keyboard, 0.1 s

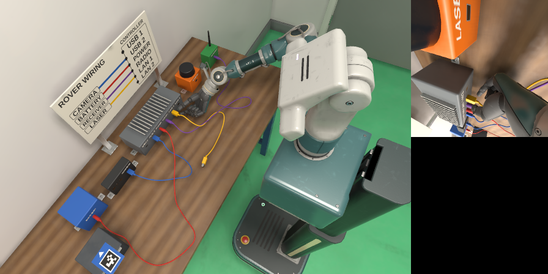R -200 935 635, -87 3 -50, 2 100 3, 12, tips 15 28 125, 15 66 126, 6 44 74, -10 40 66, -21 39 60. Base. Camera 1804, -9 88 47, 99 11 0

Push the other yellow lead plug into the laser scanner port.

> d3 r13 s1 i3 l2
